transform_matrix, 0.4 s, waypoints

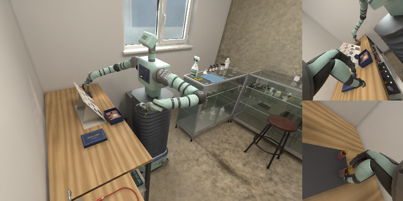R 490 -602 54, 1 0 -100, 70 -71 0, 34, tips 13 16 105, 18 63 105, 3 63 105. L 277 308 232, 11 -32 -94, -31 89 -34, 33, tips 12 0 104, 16 -27 85, 1 -64 103. Base. Camera 712 1080 864, -48 -71 -51, -84 53 5
right matrix: 0.710 0.704 0.006 0.490 0.704 -0.710 0.002 -0.602 0.006 0.003 -1.000 0.054; gripper: 0.034; thumb: 0.013 0.016 0.105; index: 0.018 0.063 0.105; middle: 0.003 0.063 0.105
left matrix: -0.944 -0.311 0.112 0.277 -0.330 0.887 -0.322 0.308 0.001 -0.341 -0.940 0.232; gripper: 0.033; thumb: 0.012 0.000 0.104; index: 0.016 -0.027 0.085; middle: 0.001 -0.064 0.103
base: 0.000 0.000 0.000

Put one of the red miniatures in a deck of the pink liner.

right gripper: 0.021; thumb: 0.013 0.024 0.105; index: 0.018 0.056 0.105; middle: 0.003 0.056 0.105
left matrix: -0.944 -0.311 0.112 0.277 -0.330 0.887 -0.323 0.308 0.001 -0.341 -0.940 0.232; thumb: 0.013 0.000 0.105; middle: 0.001 -0.063 0.103
